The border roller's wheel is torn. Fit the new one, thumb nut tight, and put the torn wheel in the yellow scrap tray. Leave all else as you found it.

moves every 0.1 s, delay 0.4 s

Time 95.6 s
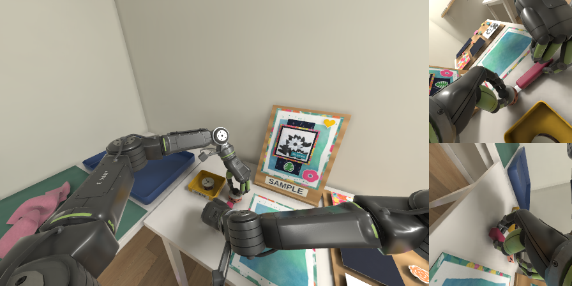C531 R505619321527587542415500553021t515529624i524564625m506564625r490543556l478542551e585553277 L521614346500600500433500574019t515473624i523439625m506439625r490457556l478458551e440562335

L500499499502543501500t500486496e535487495
L500499500502533501500t500490498i499505499m500505498e525485495
Lt500497500i500501500m501501500
L500499500501499500500t500501500i500499500m501499500
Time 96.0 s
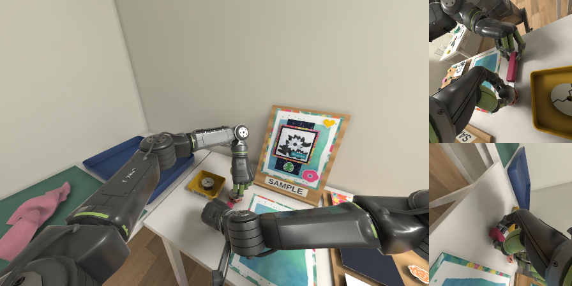C531 R505619321527587542415500553021t515529624i524564625m506564625r490543556l478542551e585554278 L521614346501600499506501600018t515472624i524439625m507439625r490457556l478458551e461560336

L500499500501484500500t500504500i500497500m500497500
L500500500500473500500t500506500i500494500m500494500
L499499499500460500500t500510500i500486499m500486499r500501502l500501501e473501505
L499499499500451500500t500506500i500489500m499486499r500502506l501502505
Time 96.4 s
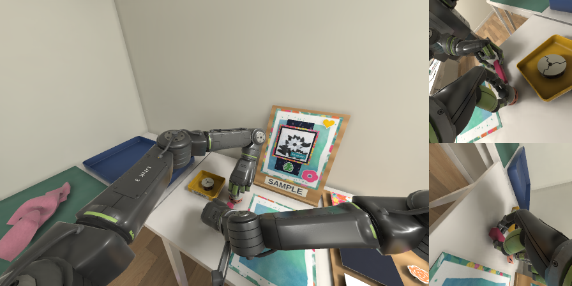C531 R505619321527587542415500553021t515529624i524564625m506564625r490543556l478542551e584554278 L521614346500600499552500586019t515472624i524438626m507438626r490457556l478458551e471556334

L499498499500448500500i500494500m499493500r500502505l500502504e452499502
L500498498499447499500m499500500r500503504l501502506
L500498498499447499500m500503500r500502503e449496496
L500498498500447499500r500501503l501501504
